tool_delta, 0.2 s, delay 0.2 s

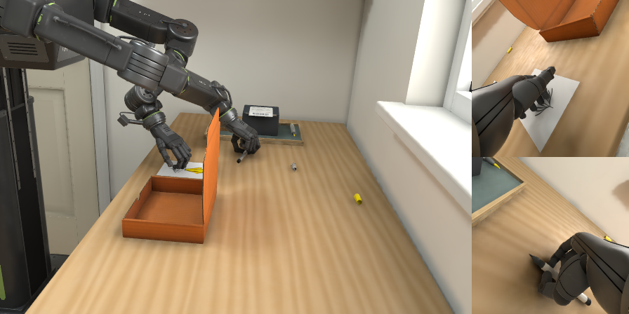R 53 445 1214, 6 100 3, 97 -5 -26, 2, tips 15 28 90, 16 47 92, 5 38 53, -8 36 47, -18 35 42. L -160 444 1084, 1 100 0, -87 0 49, 0, tips 54 -81 67, 19 -68 88, 4 -71 92, -11 -66 89, -26 -58 77. Base. Camera 443, 2 35 94, 100 -5 0

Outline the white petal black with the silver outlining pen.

R500500501500500500510t500493500i500509500m500500503r500499501l501498502 L500501502500500500500t500500500m500499502r500500501l500500500 B500500500
